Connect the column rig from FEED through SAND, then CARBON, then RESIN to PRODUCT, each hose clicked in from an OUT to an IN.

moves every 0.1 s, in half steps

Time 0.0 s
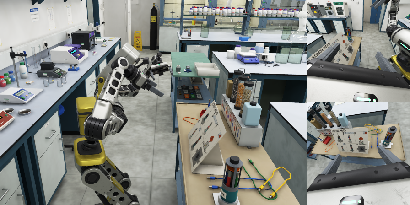C523 R507609529578558522525504403110e447625465 L515626640518523404404525488110e461671697

hold
R500496500 L500496500
R500484500e500484500 L500484500e500484500
R500470500e500468500 L500470500e500468500
R500458500e500458500 L500456500e500456500
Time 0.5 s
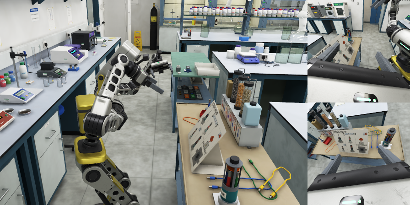C523 R507606529578558522525504403110e447621465 L515623640518523404404525488110e461667697

R500448500e496450504 L500448500e504450500
R500450500e498452502 L500450500e502454500
R500456500e500456500 L498456500e500456500
R500456500e500456500 L500456500e500458500
R500458500e500458500 L500458500e500458500
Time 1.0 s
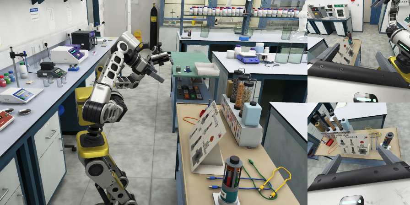C523 R507593529578558522525504403110e446609466 L515610640518523404404526488110e462654697

R500458500e500460500 L500460500e500460500
R500460500e500460500 L500462500e500460500
R500460500e500460500 L500460500e500460500
R500462500e502462498 L500462500e500462500
R500472500e506468495 L500470500e496468500
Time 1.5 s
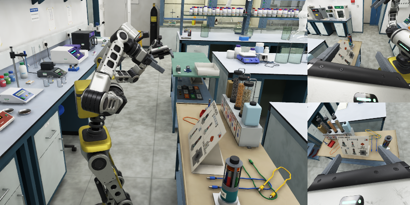C523 R507582529578558522525504403110e446598466 L515599640518523404404526488110e462644697

R500486500e504482496 Le496482500
hold
hold
hold
hold
hold
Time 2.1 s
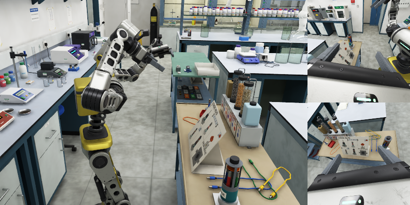C523 R507580529578558522525504403110e447596465 L515597640518523404404525488110e461641697

B506500493
B518500479
L504500500 B534499462
L510502499 B547498448
R506502499 B555497439
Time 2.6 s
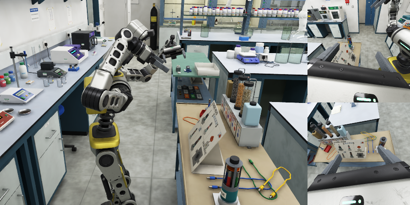C523 R515580524580558512513504401110e447596467 L537597633506523403403525500110e485641696

B559496434
B558496435
B552497441
B542498452
B529499466
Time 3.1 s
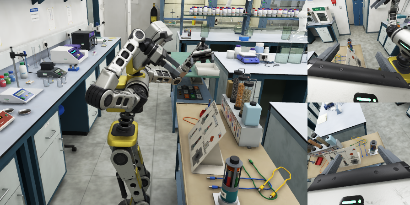C523 R527580512581559495491504400110e449596471 L572597614485523404405525521110e537641686

B514500483
L495498503
R495498503
hold
hold
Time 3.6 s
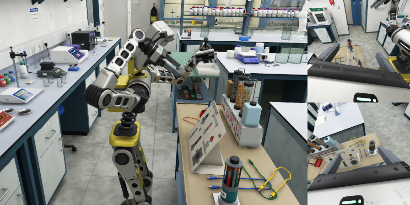C523 R527580511581558494490504401110e449596472 L574597612484523404406526522110e543641684

hold
hold
R518500509505488502496 L509524491504500505480
R539500521513476505488 L522554481514502511460
R563500529522462505500 L535586467528502520460
